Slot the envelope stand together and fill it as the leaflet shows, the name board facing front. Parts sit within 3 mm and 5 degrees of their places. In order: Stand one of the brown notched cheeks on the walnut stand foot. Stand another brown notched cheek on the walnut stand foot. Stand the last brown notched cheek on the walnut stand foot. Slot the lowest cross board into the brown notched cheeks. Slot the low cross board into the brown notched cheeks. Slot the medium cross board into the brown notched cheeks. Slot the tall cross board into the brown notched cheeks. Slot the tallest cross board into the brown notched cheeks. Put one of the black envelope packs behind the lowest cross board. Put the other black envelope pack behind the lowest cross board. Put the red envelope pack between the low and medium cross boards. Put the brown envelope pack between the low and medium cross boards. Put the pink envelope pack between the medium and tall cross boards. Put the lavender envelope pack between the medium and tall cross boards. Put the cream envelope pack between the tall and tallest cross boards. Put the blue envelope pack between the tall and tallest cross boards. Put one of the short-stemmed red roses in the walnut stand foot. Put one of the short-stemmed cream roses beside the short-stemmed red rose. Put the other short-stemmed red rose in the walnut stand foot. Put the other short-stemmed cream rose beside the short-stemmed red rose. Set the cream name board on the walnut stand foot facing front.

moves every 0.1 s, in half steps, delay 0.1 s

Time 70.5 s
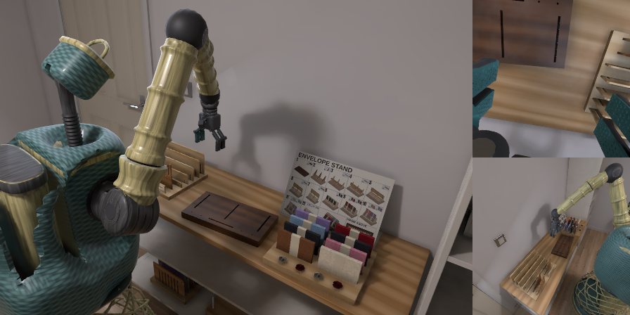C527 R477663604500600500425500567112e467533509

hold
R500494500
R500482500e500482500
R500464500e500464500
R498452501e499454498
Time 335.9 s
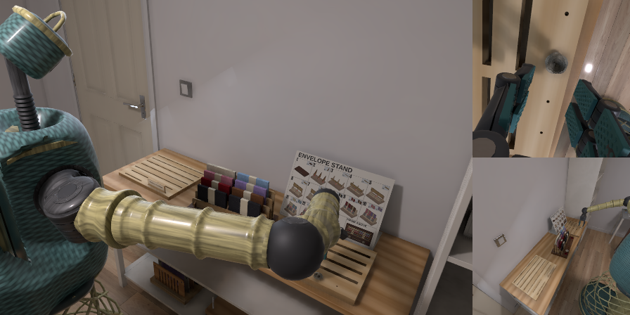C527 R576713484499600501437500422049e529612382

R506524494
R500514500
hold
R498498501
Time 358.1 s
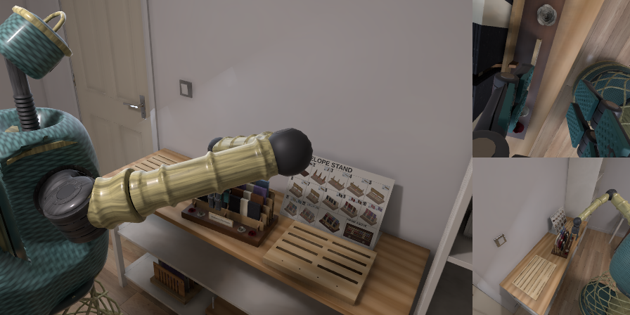C527 R489694544500600501450501414059e533590443

R472424454e492464447
R476436461498500501506
R483456473
R490474482
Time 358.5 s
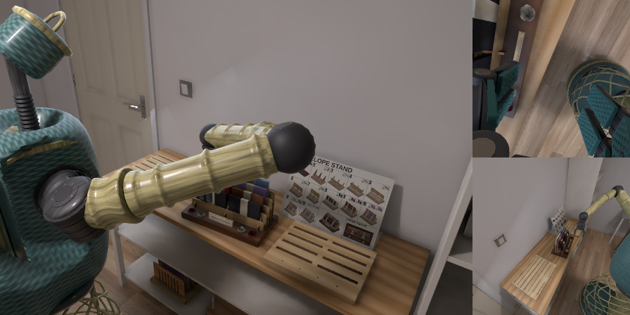C527 R483678534501600501450501414080e531582431

R496488493
R499496498
hold
hold
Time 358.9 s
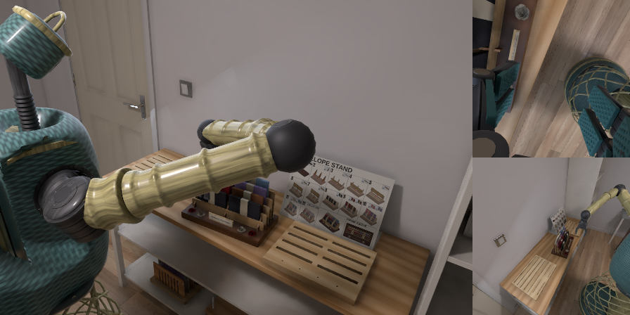C527 R482674531500600500450500414080e531580428

R498500501
hold
hold
hold
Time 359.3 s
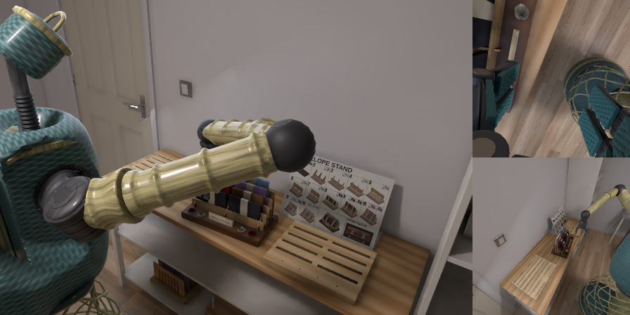C527 R482674531500600500450500414080e531580429

hold
hold
hold
hold
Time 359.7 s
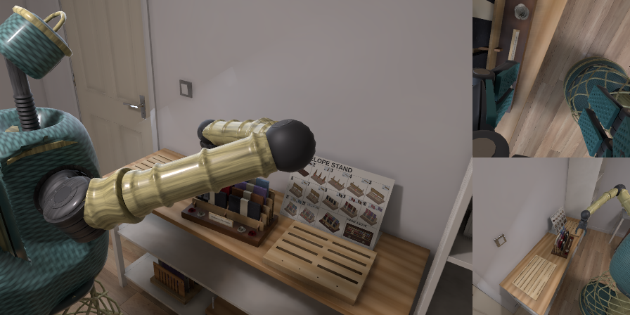C527 R482674531500600500450500414080e531580429

done
